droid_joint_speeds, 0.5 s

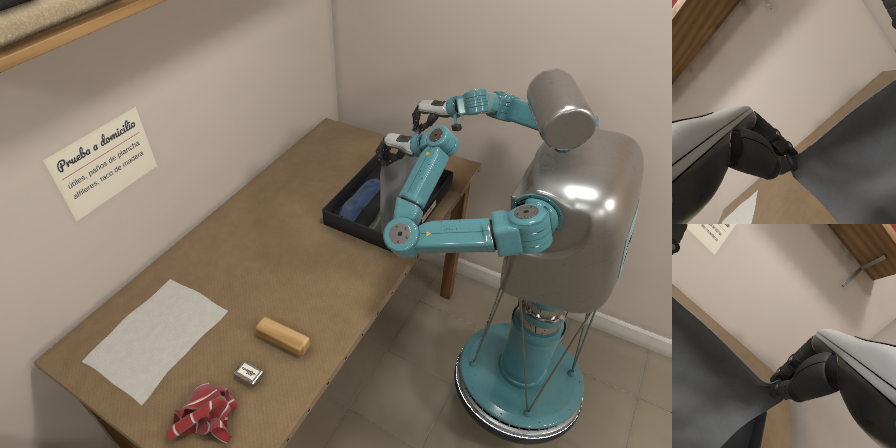R joints 85 30 -57 125 28 -106 66, 540 -109 1114, 42 -1 -91, 91 0 42, 0, tips 14 38 126, 21 51 126, 3 49 125. L joints 80 25 -52 124 24 -109 60, 540 100 1115, 42 0 -91, -91 0 -42, 0, tips 15 -41 125, 23 -51 126, 4 -49 125. Torso joints 266. Base. Camera -50 1195 2006, 43 -60 -68, -84 -54 -6

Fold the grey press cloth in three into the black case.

[-0.02, -0.14, 0.03, -0.64, 0.24, 0.21, -0.26, 1.00, 0.000, 0.000, 0.000, 0.000, 0.000, 0.000, 0.000, 0.000, 0.000, 0.00, -0.12, 0.05, -0.64, 0.23, 0.21, -0.23, 1.00, 0.000, 0.000, 0.000, 0.000, 0.000, 0.000, 0.000, 0.000, 0.000, 0.000, 0.000, 0.000, 0.000]
